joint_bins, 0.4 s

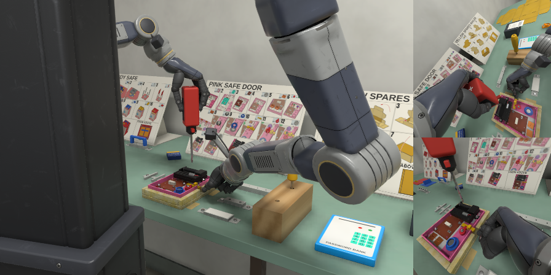R joints 64 23 -109 77 10 -18 71, 475 -9 28, 9 66 -74, 99 -14 0, 0, tips 21 44 81, 17 47 124, 6 44 75, -10 40 66, -22 39 60. L joints 33 63 -72 79 80 -67 -25, 536 50 245, -8 -6 -99, -45 89 -2, 36, tips 16 -21 124, 22 -72 126, 4 -72 126, -12 -60 119, -28 -84 110. Torso joints 706. Base. Camera -414 -250 428, 93 25 -27, 26 -97 -1

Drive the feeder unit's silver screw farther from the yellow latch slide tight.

129 128 127 129 128 127 128 0 128 128 128 128 128 128 128 128 128 128 128 128 128 128 128 118 138 142 74 167 92 33 54 128 128 128 128 128 128 128 128 128 128 128 128 128 128 128 127 128 128 128
